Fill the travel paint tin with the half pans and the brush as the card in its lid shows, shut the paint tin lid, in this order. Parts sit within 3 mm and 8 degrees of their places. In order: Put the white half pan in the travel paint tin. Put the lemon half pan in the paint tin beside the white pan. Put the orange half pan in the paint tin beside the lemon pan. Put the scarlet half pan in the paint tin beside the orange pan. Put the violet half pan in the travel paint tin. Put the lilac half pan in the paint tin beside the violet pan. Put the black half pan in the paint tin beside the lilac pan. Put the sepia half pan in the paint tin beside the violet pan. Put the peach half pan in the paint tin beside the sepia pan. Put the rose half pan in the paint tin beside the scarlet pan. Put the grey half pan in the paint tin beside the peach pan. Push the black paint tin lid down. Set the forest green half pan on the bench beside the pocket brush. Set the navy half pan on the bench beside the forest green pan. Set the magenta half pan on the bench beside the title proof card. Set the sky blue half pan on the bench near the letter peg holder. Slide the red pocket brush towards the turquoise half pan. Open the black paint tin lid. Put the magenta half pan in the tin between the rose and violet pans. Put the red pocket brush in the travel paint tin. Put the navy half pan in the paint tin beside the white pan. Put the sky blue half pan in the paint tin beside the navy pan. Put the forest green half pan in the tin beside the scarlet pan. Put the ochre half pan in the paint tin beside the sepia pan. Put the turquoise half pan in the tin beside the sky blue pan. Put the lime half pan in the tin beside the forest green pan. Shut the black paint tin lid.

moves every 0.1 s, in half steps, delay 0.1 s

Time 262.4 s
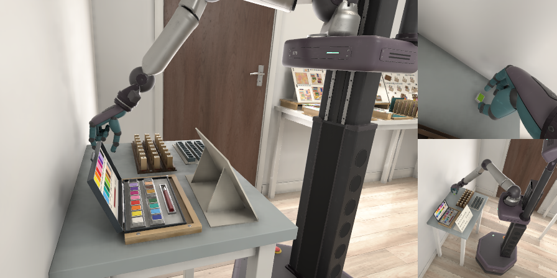C516 R423568439500600500405500469016t515525624i515568626m506544574r490540566l478539559e498445467

R503508499500512500500
R503516499500522500500
R502522496500522500500
R501520498
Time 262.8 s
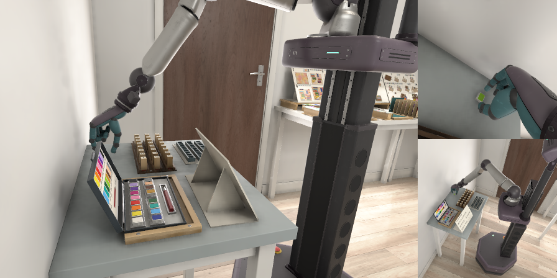C516 R424570439501600500403501475016t515525624i515568626m506544574r490540566l478539559e497445461

hold
hold
hold
R503500499t500505500i500494500
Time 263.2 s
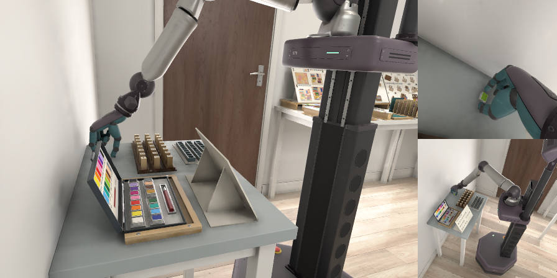C516 R423572439500600500402500479016t515525624i515568626m506544574r490540566l478539559e497446458

R503500499
Rt500505500i500494500
R502500501t500504500i500493500
Rt500504500
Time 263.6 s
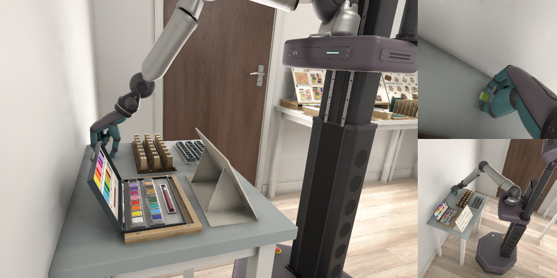C516 R423572439500600500402500479008t515530624i515562626m506544574r490540566l478539559e497446458

Rt500502500i500497499m500499500
Rm500499499r500500499l501500499
Rt500502499m500500498r500500498
Rm500500498l501500498
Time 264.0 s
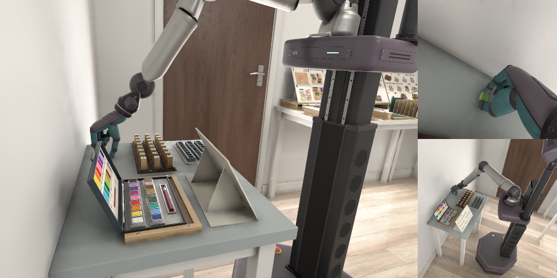C516 R423572439500600500402501479007t515530625i515561626m506544573r490540565l479539559e497446458

hold
hold
R503486499
R504474495
R522464473499500502500
